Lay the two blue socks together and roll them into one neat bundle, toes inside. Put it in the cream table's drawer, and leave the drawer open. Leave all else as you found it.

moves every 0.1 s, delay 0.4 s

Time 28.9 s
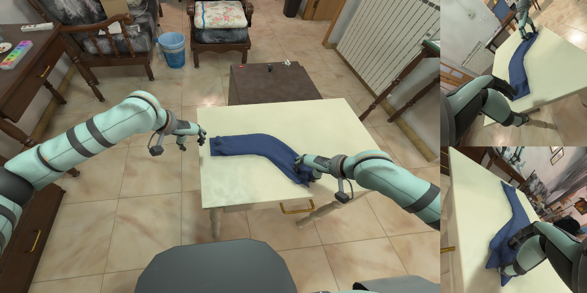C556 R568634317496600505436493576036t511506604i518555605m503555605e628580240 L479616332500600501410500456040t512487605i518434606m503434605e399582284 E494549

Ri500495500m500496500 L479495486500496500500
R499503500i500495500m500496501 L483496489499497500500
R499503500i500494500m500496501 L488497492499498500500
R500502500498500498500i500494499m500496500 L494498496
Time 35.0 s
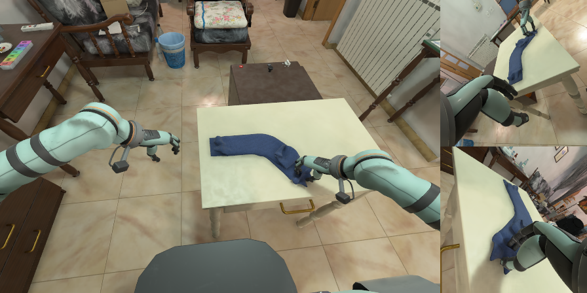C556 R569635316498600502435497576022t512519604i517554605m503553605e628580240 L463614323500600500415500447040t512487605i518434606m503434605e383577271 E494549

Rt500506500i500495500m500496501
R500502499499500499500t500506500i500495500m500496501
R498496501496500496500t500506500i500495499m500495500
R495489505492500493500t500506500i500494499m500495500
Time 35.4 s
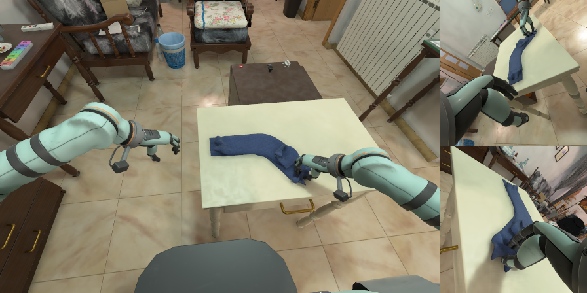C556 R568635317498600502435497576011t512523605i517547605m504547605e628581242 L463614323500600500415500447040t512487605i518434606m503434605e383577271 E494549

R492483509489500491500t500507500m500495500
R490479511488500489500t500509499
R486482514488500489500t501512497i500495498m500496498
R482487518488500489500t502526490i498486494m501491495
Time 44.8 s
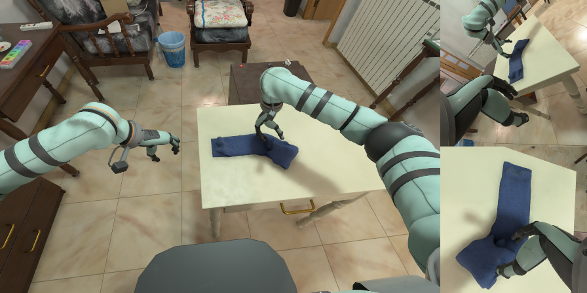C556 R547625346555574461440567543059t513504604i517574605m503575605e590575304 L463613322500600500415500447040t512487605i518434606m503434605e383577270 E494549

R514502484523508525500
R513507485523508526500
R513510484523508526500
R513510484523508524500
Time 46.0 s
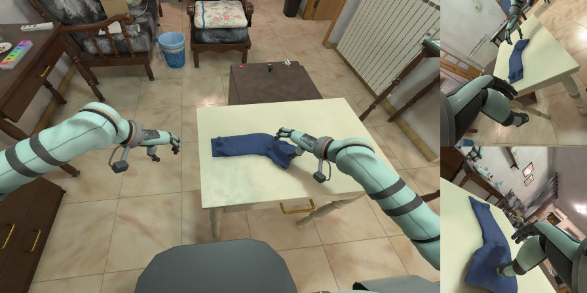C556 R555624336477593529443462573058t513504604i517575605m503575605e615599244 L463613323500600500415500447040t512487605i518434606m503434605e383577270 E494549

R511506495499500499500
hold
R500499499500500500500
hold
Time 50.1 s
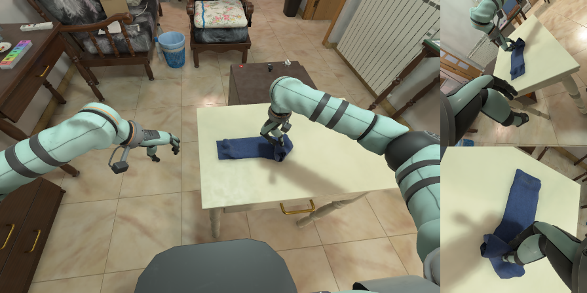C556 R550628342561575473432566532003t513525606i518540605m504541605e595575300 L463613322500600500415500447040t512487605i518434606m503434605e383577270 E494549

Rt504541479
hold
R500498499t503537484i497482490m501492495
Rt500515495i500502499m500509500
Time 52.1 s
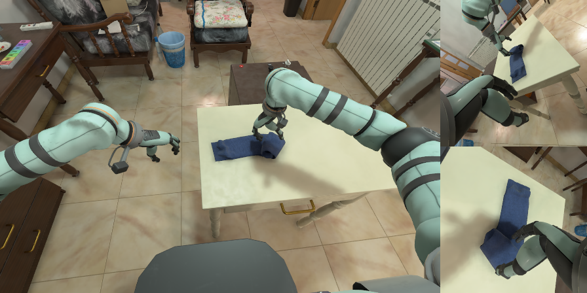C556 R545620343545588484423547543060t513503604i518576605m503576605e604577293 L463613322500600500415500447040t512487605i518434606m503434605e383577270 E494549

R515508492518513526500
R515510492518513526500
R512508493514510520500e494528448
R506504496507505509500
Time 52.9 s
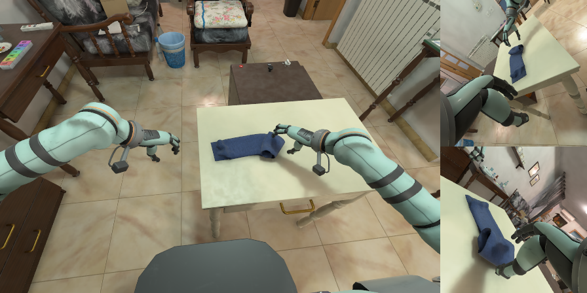C556 R554623339477593528440464571059t513503604i518575605m503575605e617596249 L463613322500600500415500447040t512487605i518434606m503434605e382577270 E494549

R496510504500494501500
R494515507501492500500t500506500m500495500
R493517508501491500500t500505500i500495500m500495500
R495513506500493500500t500505500i500495500m500495500
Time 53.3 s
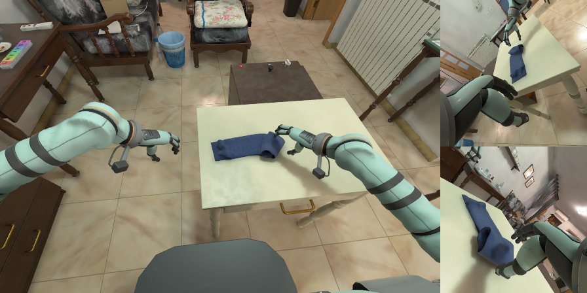C556 R554624339476592530441462571059t513503604i518575605m503575605e616597247 L463613322500600500415500447040t512487605i518434606m503434605e383577270 E494549

R498505502i500495500m500495500
R499501499t500504500i500495500m500495500
R499500499t500504500i500495500m500495500
R499500500i500495500m500495500
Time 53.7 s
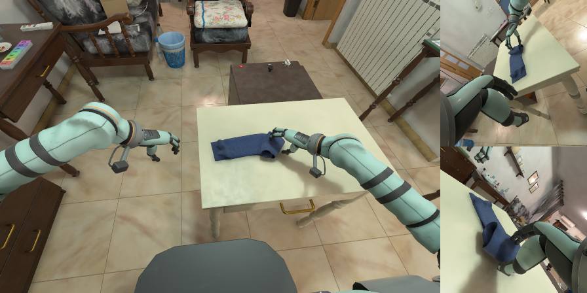C556 R552630342472592527434461564048t513510604i518570605m503570605e616596252 L463613322500600500415500447040t512487605i518434606m503434605e383577270 E494549

R499501500t500504500i500494500m500495500
Ri500495500m500495500
R499501499t500503500i500494500m500495500
Rt500503500i500494500m500495500
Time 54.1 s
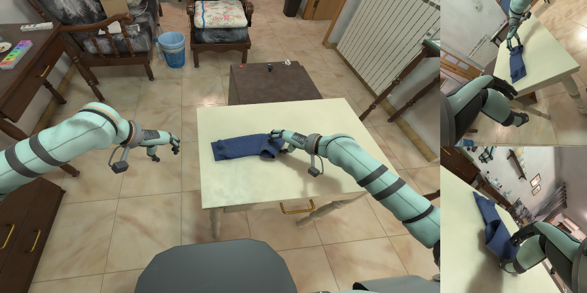C556 R551632343471592526432461562036t513515604i518563605m503563605e615597254 L463613322500600500415500447040t512487605i518434606m503434605e383577270 E494549

R499501500t500503501i500494500m500495500
Rt500503501i500493500m500495500
R500502500t500504500i500493499m500494499
R501500500499498498500t500505500i500492499m500494500
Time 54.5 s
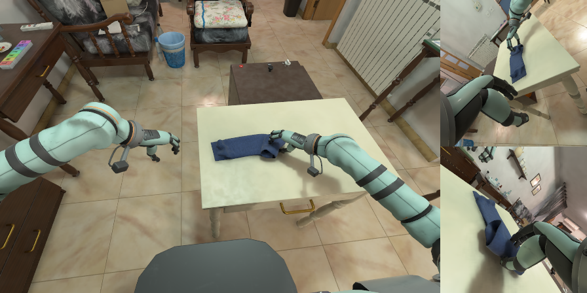C556 R551633343471592526432461563028t513518604i518559606m503558605e615597254 L463613322500600500415500447040t512487605i518434606m503434605e383577270 E494549

R502496501496496494500t500505500i500492499m500494500
R504489503491493488500t500505500i500492499m500494500
R506481504486488481500t500506499i500498499m500493499
R500479505484484476500t500507499m500493499
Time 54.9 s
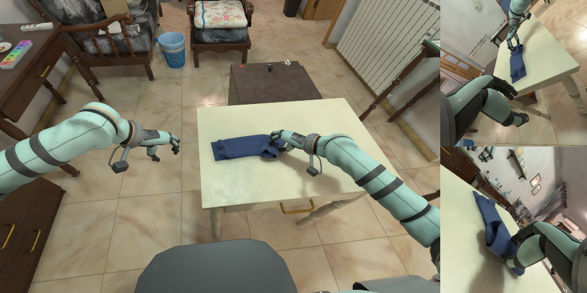C556 R551633343471592526433461563019t513522605i518553606m503554606e615597254 L463613323500600500415500447040t512487605i518434606m503434605e383577270 E494549

R489484507486482474500t499507499m500493499
R481489508488480473500m500493499
R478492507490479473500t499502500m500493499
R476497504492479473500t499504499m501497499
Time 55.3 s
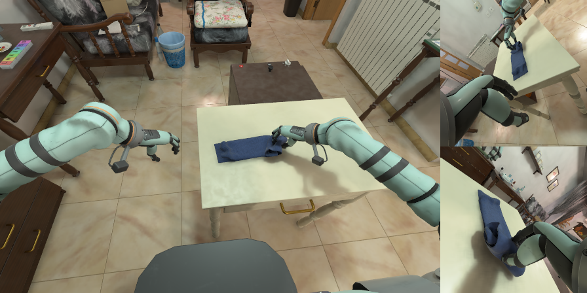C556 R553629344486598511420482558012t513524605i518548606m503548606e618587266 L463613322500600500415500447040t512487605i518434606m503434605e383577270 E494549

R475503500494479473500t500517494i499490496m501493496
R475507498496479472500t502530488i498482493m501490494
R476510497498479472500t503536482i498478490m501487492
R481508497499483478500
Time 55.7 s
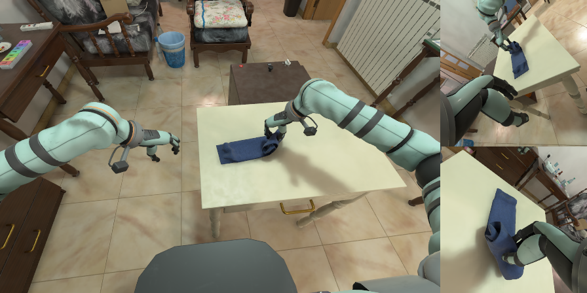C556 R548625346525596493409526531010t514525605i518551606m503544607e607576290 L463613322500600500415500447040t512487605i518434606m503434605e383577270 E494549

R491503498500492490500i501480490
Rt502536482
Rm501487493
Ri498480490
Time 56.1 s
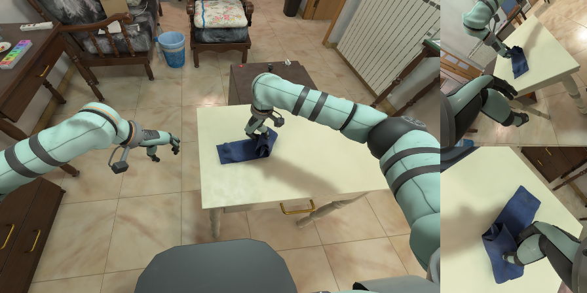C556 R538628347564577501423564500005t514527605i515547605m502542606e587572306 L463613322500600500415500447040t512487605i518434606m503434605e383577270 E494549

R500499499500500500500t502536481
hold
Rt502537481
hold
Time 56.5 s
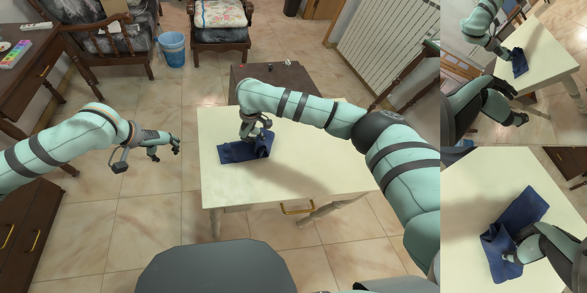C556 R536629347571571506430571494005t516527605i518546605m504542605e582572308 L463613322500600500415500447040t512487605i518434606m503434605e383577270 E494549

R501498499t501533484i499483491m501490494
R502497499t499513495i500500499m500507500
R502497499t497485500i500522502m499524501
R502497499t497473499i501527501m499531500
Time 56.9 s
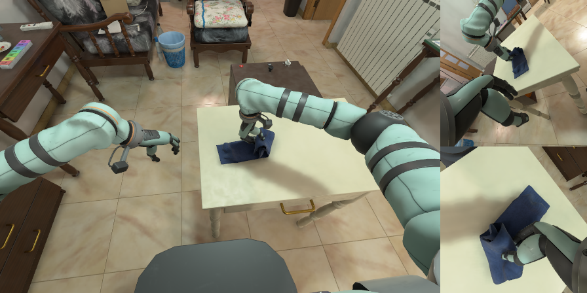C556 R536629347571571506430571494005t516527605i518546605m503542606e582572308 L463613322500600500415500447040t512487605i518434606m503434605e383577270 E494549

R502497499t497468499i500531499m498531498
R502497500t499479498i500518498m500519498
R500496499t499493499i500508499m499508499
R494494498i500505499m500504500
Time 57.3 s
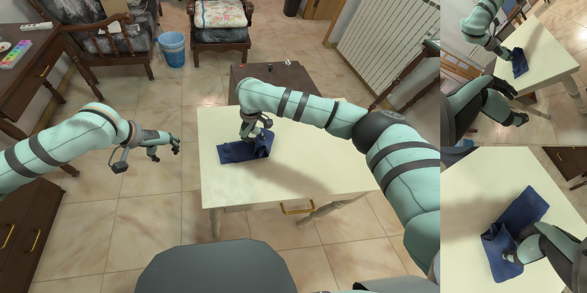C556 R537629347571571506430571494011t515527605i517552606m504550606e582572308 L463613322500600500415500447040t512487605i518434606m503434605e383577270 E494549

R490491498500501501500
R489488499501501503500m500501500
R494486499502503510500i500499500e507502497
R503484499502506519500m500499500e527506487
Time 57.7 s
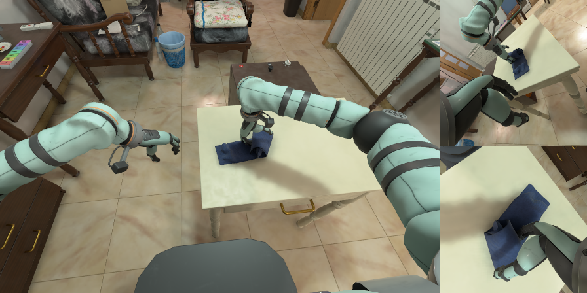C556 R537628347571571506430571494067t513498604i517578605m503578605e582571308 L463613322500600500415500447040t512487605i518434606m503434605e383577270 E494549

R511484499503509526500e540509479
R515486500504510530500e543513472
R517490501504510531500e541518466
R516496501504510532500
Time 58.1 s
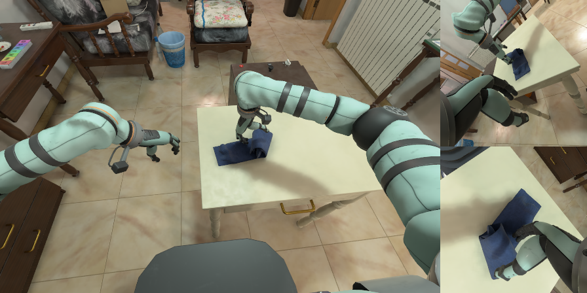C556 R533623347562578505422563498068t512499604i518580605m503580605e587571307 L463614322500600500415500447040t512487605i518434606m503434605e383577269 E494549

R516502500504511532500
R516505500505511531500
R516508500505510531500
R516510500504510532500
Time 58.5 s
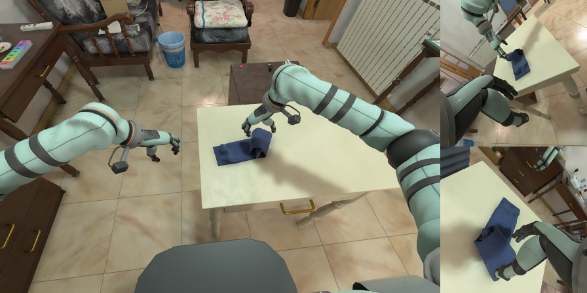C556 R537618347528596504405528512067t512499604i518579605m503579605e600575297 L463613322500600500415500447040t512487605i518434606m503434605e383577270 E494549

R513509499503509526500
R506505499502505513500
R501501499501502503500
hold
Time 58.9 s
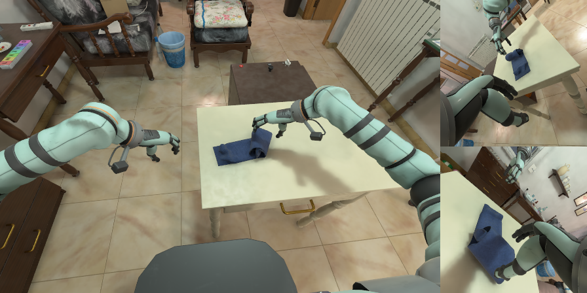C556 R542620347482598510406480527067t512499604i518579605m503579605e611588278 L463613322500600500415500447040t512487605i518434606m503434605e383577270 E494549

R499499499
hold
hold
R497506497500495500500t501504500i500495500m500497500
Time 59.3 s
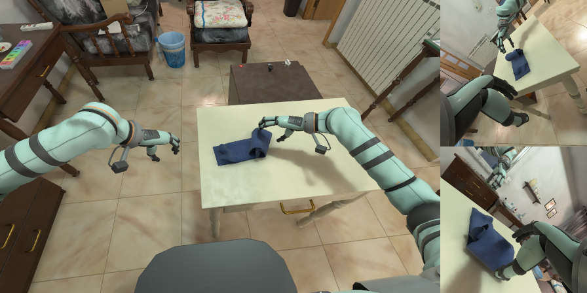C556 R545623348461591516416458534067t512499604i518579605m503579605e610596268 L463613322500600500415500447040t512487605i518434606m503434605e383577270 E494549

R494514496500491500500t501506500i500493500m500495500
R492517496500490500500m500495500
R493516495500491500500t500506500i500494500m500495500
R495511496500494499500t500506500i500494500m500495500
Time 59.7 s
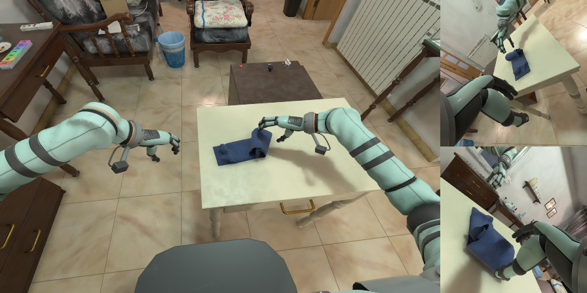C556 R545623348461591515416458533067t512499604i518579605m503579605e610596268 L463613322500600500415500447040t512487605i518434606m503434605e383577270 E494549

R498504498500497499500i500494500m500495500
R499501499t500505500i500494500m500495500
Rt500505500i500495500m500495500
R499501499i500495500m500495500
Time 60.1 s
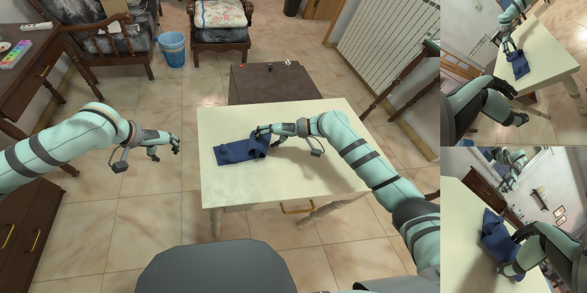C556 R542631346459591510412458521054t513506604i517571605m503573605e606598271 L463613322500600500415500447040t512487605i518434606m503434605e383577270 E494549

Rt500504500i500495500m500495500
R499500499t500504500m500495500
R499501499t500504500i500496500m500495500
Ri500496500m500495500
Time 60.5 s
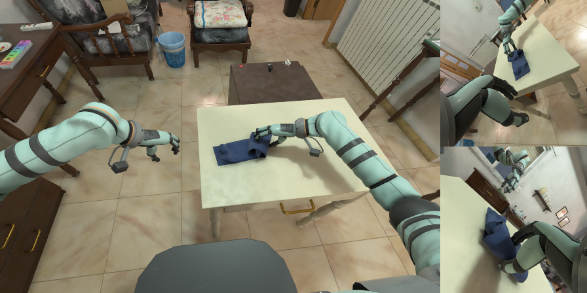C556 R541632346459591509411458520042t513512604i517565605m504567605e605599272 L463613322500600500415500447040t512487605i518434606m503434605e383577270 E494549

R499501499t500503500i500496500m500495500
Rt500503500i500496500m500495500
Rt500503500i500495500m500495500
R500501499t500503501i500495500m500494500
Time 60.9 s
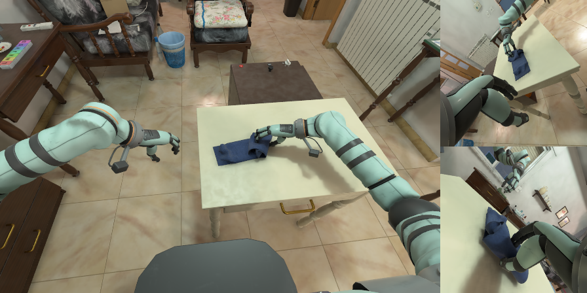C556 R541632346459591509411458520032t513517604i517561605m504562605e604599272 L463613322500600500415500447040t512487605i518434606m503434605e383577270 E494549

R500501499t500503501i500495500m500494500
R500501499500499499500t500504500i500494499m500494499
R500498500499498495500t500505500i500493500m500493499
R501489501498493485500t500506500m500493499
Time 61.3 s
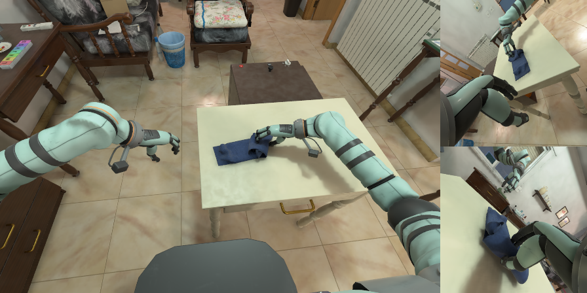C556 R541633346459591509411458520026t513519604i517558606m503558606e604599272 L463613322500600500415500447040t512487605i518434606m503434605e383577270 E494549

R502481501498487475500i500493499m500498499
R496481500499484471500t500506499i500492499
R487484497500483471500t500507499i500492499
R481488495502483471500t500507499
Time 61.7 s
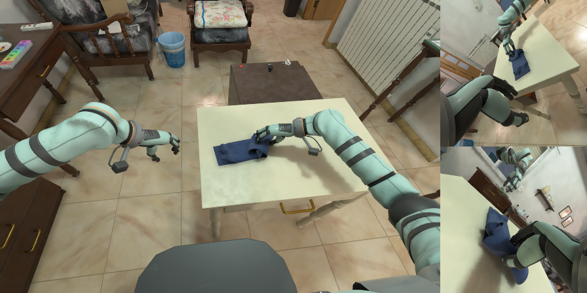C556 R541632346465593507408464517019t513522605i517554606m503554606e604598273 L463613322500600500415500447040t512487605i518434606m503434605e383577270 E494549

R478492494503483471500i500492499
R476498493503487471500t500508498i500493498m500498500e464484532
R475503492505492470500t502521492i499484493m500493497e459488529
R475508492507496468500t504532485i498477488m501489495e453490527
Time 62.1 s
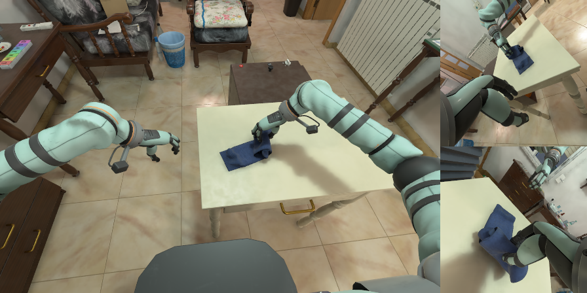C556 R539626345506600502400506494013t513526605i518549606m503553605e604584289 L463613322500600500415500447040t512487605i518434606m503434605e383577270 E494549

R476511493508499470500t504534482i497475487m501489495
R485506496505500482500i497476487
hold
R501499498
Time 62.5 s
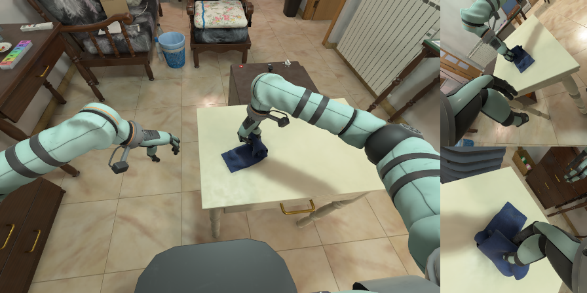C556 R530626343549586512416551479008t513528605i519547606m503550604e590576303 L463614322500600500415500447040t512487605i518434606m503434605e383577270 E494549

Rt504533483i497475487
Rm500491496
hold
hold
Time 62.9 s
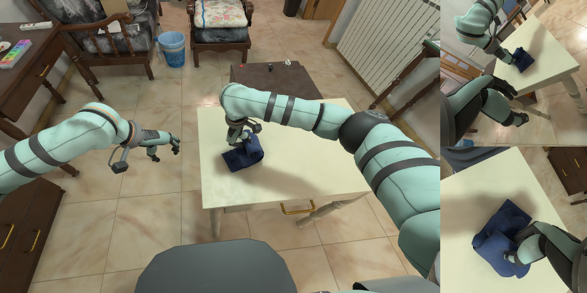C556 R526628342568572517430570483006t513529604i518547606m504548604e576573309 L463613322500600500415500447040t512487605i518434606m503434605e383577270 E494549

hold
R501498499
R502497499t502522491i498486494m499500500
R502497499t500494501i499512501m499517503
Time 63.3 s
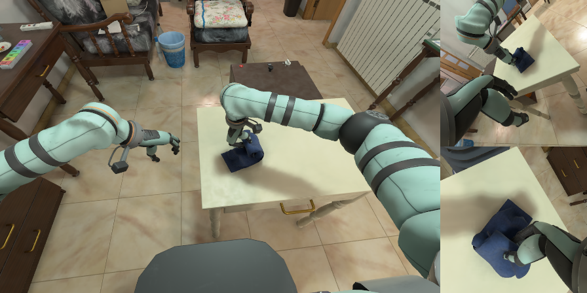C556 R525628342567572516430569483006t513529605i518547606m504548604e576573309 L463613322500600500415500447040t512487605i518434606m503434605e383577270 E494549

R502497499t500471501i500531500m499529502
R502497500t500465500i500531500m500527501
R501496499t500469498i500528497m500519499
R495493497t500486498i500513498m500511499
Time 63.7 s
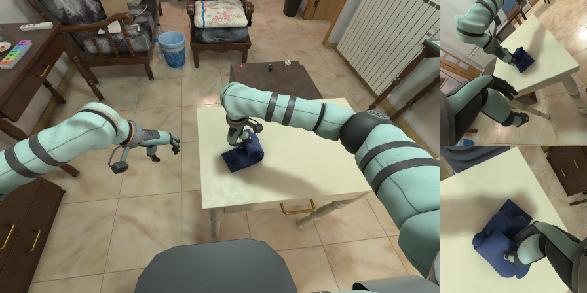C556 R526628342567572516430569483007t513529604i518547606m504550604e577573309 L463613322500600500415500447040t512487605i518434606m503434605e383577270 E494549

R489490496t500496499i500506498m500505499
R490487496499500505500t500501500
R495484498498501512500i500499500
R504482499495502522500
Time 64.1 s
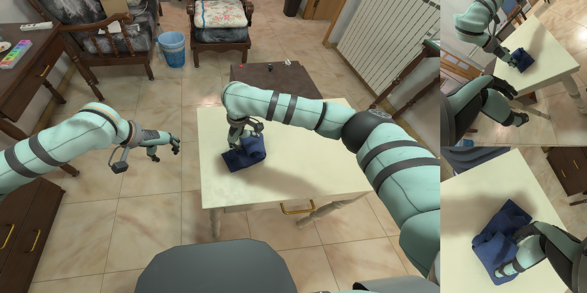C556 R526627342567572516430569482070t513497605i518580606m503579606e577573310 L463613322500600500415500447040t512487605i518434606m503434605e383577270 E494549

R513481501493502530500
R518486502493502534500
R518494503492502535500
R517501503492502535500e524531468
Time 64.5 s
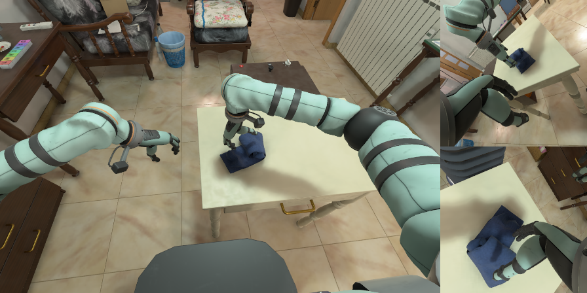C556 R522621341557581514421559482074t513496605i518583605m503582605e578571310 L463613322500600500415500447040t512487605i518434606m503434605e383577270 E494549

R517507503493503534500
R517510503493503534500
R516511502493502532500
R510507501496502520500
